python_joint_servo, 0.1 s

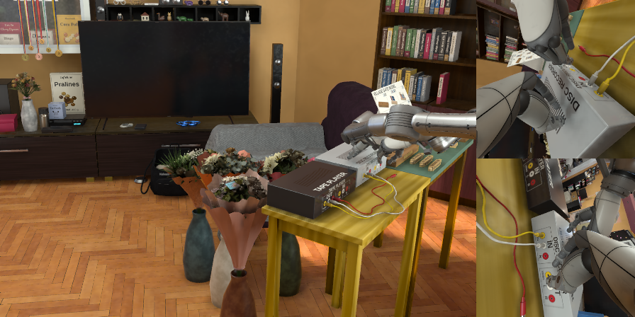R joints 51 62 -77 117 10 -60 45, 665 -250 89, 38 -39 -84, 80 60 8, 11, tips 15 31 134, 17 69 136, 7 47 80, -11 43 71. L joints 85 13 -100 44 -42 22 91, 778 -174 113, 57 -6 -82, 11 99 0, 7, tips 16 -34 134, 17 -67 136, 6 -47 80, -11 -44 71. Torso joints 706. Base. Camera 10 1738 795, 54 -77 -33, -82 -58 1
right.servo_j([0.894, 1.074, -1.340, 2.033, 0.180, -1.042, 0.788])
right.gripper.move(0.011)
right.move_thumb(0.015, 0.031, 0.134)
right.move_index(0.017, 0.069, 0.136)
right.move_middle(0.007, 0.047, 0.080)
right.move_ring(-0.011, 0.043, 0.071)
left.servo_j([1.488, 0.231, -1.751, 0.765, -0.738, 0.381, 1.593])
left.gripper.move(0.007)
left.move_thumb(0.016, -0.034, 0.134)
left.move_index(0.017, -0.067, 0.136)
left.move_middle(0.006, -0.047, 0.080)
left.move_ring(-0.011, -0.044, 0.071)
torso.move(0.706)
base.move(0.000, 0.000, 0.000)

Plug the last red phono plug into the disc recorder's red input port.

right.servo_j([0.900, 1.031, -1.336, 2.027, 0.194, -1.219, 0.871])
right.move_thumb(0.016, 0.031, 0.134)
right.move_index(0.017, 0.069, 0.135)
right.move_ring(-0.011, 0.044, 0.071)
